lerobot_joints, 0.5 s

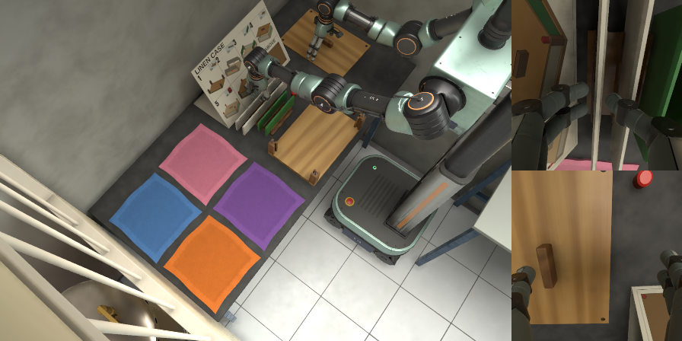R joints 34 -13 62 -11 -96 -84, 585 -123 913, 0 0 -100, 0 100 0, 126, tips 0 -75 146, 12 74 147, -12 74 147. L joints 52 -2 27 -1 -79 2, 650 215 891, 0 0 -100, -100 0 0, 17, tips 0 18 146, 12 -17 147, -12 -17 147. Torso joints 839. Base. Camera 62 920 2368, 25 -28 -93, -79 -62 -2
{"right_j1.pos": 33.5, "right_j2.pos": -13.3, "right_j3.pos": 62.0, "right_j4.pos": -11.2, "right_j5.pos": -96.1, "right_j6.pos": -83.7, "right_grip.pos": 100, "right_thumb_x.pos": 0.0, "right_thumb_y.pos": -74.9, "right_thumb_z.pos": 145.6, "right_index_x.pos": 11.5, "right_index_y.pos": 73.6, "right_index_z.pos": 146.7, "right_middle_x.pos": -11.5, "right_middle_y.pos": 73.6, "right_middle_z.pos": 146.7, "left_j1.pos": 52.4, "left_j2.pos": -2.0, "left_j3.pos": 26.7, "left_j4.pos": -1.0, "left_j5.pos": -78.8, "left_j6.pos": 1.8, "left_grip.pos": 14, "left_thumb_x.pos": 0.0, "left_thumb_y.pos": 17.5, "left_thumb_z.pos": 145.6, "left_index_x.pos": 11.5, "left_index_y.pos": -16.7, "left_index_z.pos": 146.7, "left_middle_x.pos": -11.5, "left_middle_y.pos": -16.7, "left_middle_z.pos": 146.7, "t1.pos": 839.1, "forward.pos": 0.0, "left.pos": 0.0, "turn_left.pos": 0.0}

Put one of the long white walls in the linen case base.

{"right_j1.pos": 33.5, "right_j2.pos": -13.3, "right_j3.pos": 62.0, "right_j4.pos": -11.2, "right_j5.pos": -96.1, "right_j6.pos": -83.7, "right_grip.pos": 100, "right_thumb_x.pos": 0.0, "right_thumb_y.pos": -74.9, "right_thumb_z.pos": 145.6, "right_index_x.pos": 11.5, "right_index_y.pos": 73.6, "right_index_z.pos": 146.8, "right_middle_x.pos": -11.5, "right_middle_y.pos": 73.6, "right_middle_z.pos": 146.8, "left_j1.pos": 57.6, "left_j2.pos": -2.0, "left_j3.pos": 14.2, "left_j4.pos": -0.9, "left_j5.pos": -71.4, "left_j6.pos": 1.9, "left_grip.pos": 13, "left_thumb_x.pos": 0.0, "left_thumb_y.pos": 17.7, "left_thumb_z.pos": 145.1, "left_index_x.pos": 11.5, "left_index_y.pos": -16.4, "left_index_z.pos": 145.8, "left_middle_x.pos": -11.5, "left_middle_y.pos": -16.4, "left_middle_z.pos": 145.8, "t1.pos": 839.4, "forward.pos": 0.0, "left.pos": 0.0, "turn_left.pos": 0.0}
